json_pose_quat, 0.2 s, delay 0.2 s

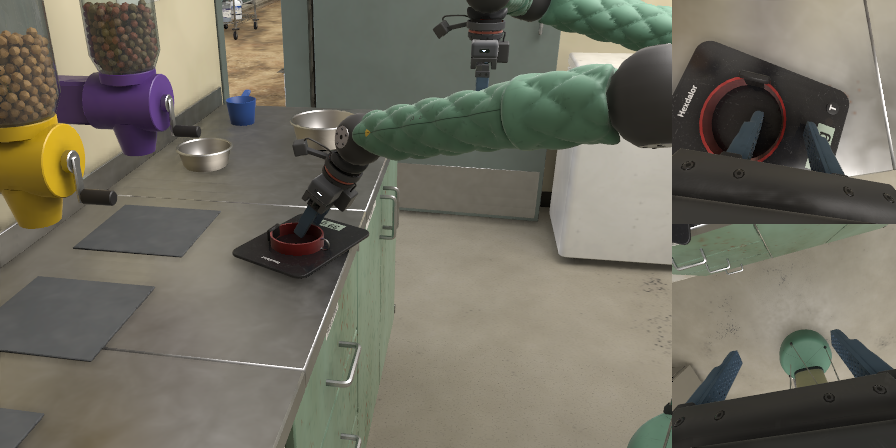R 690 66 232, 0 0 -100, 0 -100 0, 110. L 990 268 41, 49 -14 -86, -29 -96 -1, 50. Camera 712 1371 564, 18 -89 -42, -98 -19 -2
{"right": {"position": [0.690, 0.066, 0.232], "rotation": [0.001, 1.000, 0.000, -0.001], "gripper": 0.110}, "left": {"position": [0.990, 0.268, 0.041], "rotation": [0.037, 0.953, -0.142, 0.264], "gripper": 0.050}}

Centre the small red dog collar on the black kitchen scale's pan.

{"right": {"rotation": [0.001, 1.000, 0.000, 0.000]}, "left": {"position": [0.958, 0.275, 0.088]}}
